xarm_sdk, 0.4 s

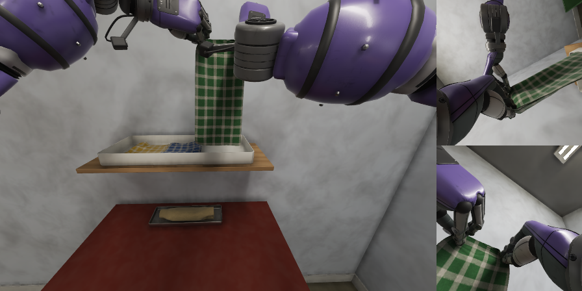R 583 -64 748, 98 0 -18, 17 -20 96, 0, tips 17 40 125, 25 49 125, 5 48 125, -13 47 122. L 582 45 750, 93 -34 -17, 34 94 0, 0, tips 15 -41 125, 24 -52 126, 3 -50 126, -13 -47 122. Base. Head 0 20. Camera 116 0 621, 94 0 -34, 0 -100 0
right.set_servo_cartesian([583.2, -64.2, 748.3, 100.3, -11.4, 88.1])
right.set_gripper_position(0)
right.move_thumb(16.6, 39.7, 125.4)
right.move_index(25.2, 48.6, 125.2)
right.move_middle(4.9, 48.1, 125.2)
right.move_ring(-12.6, 46.9, 122.0)
left.set_servo_cartesian([582.0, 44.9, 750.1, -179.4, 80.3, 160.6])
left.set_gripper_position(0)
left.move_thumb(14.7, -41.5, 125.4)
left.move_index(24.0, -52.2, 126.3)
left.move_middle(3.0, -49.9, 126.5)
left.move_ring(-12.5, -47.0, 121.8)
base.move(0.0, 0.0, 0.0)
head.move(-0.1, 20.0)

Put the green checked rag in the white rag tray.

right.set_servo_cartesian([582.3, -64.2, 749.1, 100.2, -11.4, 88.1])
right.move_thumb(17.2, 64.9, 114.8)
right.move_index(19.5, 36.4, 120.0)
right.move_middle(5.0, 41.1, 121.4)
left.set_servo_cartesian([581.0, 44.9, 751.1, -179.6, 80.4, 160.5])
left.move_thumb(18.0, -67.6, 114.2)
left.move_index(18.8, -33.7, 118.2)
left.move_middle(4.6, -40.8, 121.5)
base.move(83.6, -7.6, 0.0)
